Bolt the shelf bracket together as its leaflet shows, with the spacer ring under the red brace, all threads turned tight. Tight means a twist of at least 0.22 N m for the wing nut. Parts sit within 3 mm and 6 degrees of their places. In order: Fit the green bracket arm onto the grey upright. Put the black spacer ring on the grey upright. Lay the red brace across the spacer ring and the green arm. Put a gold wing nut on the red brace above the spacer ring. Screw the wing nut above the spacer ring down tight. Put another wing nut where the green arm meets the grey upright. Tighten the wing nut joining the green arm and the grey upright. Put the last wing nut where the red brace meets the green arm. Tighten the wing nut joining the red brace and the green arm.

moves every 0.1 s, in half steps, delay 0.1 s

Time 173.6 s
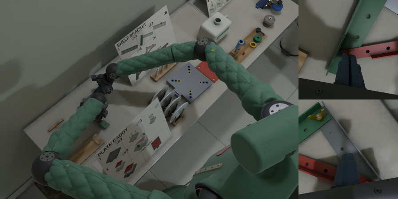C563 R462910459453585474452500588000e601804473 L471906421500600500566500575002e440782318

R502504499 L500498497500616500500
L500496497500616500500e507492522
L502496499500616500500
L502498499500608500538e507494519
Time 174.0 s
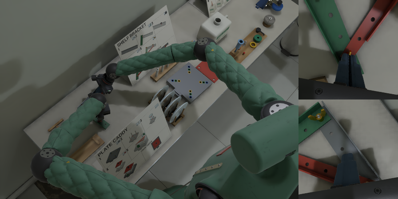C563 R462910459453585474452500588000e601804473 L471906421500600500599500512002e440778321

L502496499500570500500
hold
hold
L500498497500500500500
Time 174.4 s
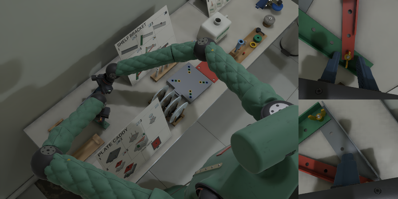C563 R462910459453585474452500588000e601804473 L471906421500600500598500481040e440777322

hold
L500498497500492500500
L500496500500454500500
L502498499500412500500e506522501
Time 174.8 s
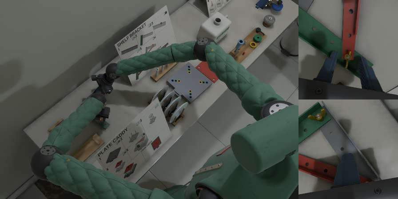C563 R462910459453585474452500588000e601804473 L471906421500600500600500495040e440777321

L502498499500390500500
L502498499500384500500e507528502
L500498497500386500500
L502496499501386502500
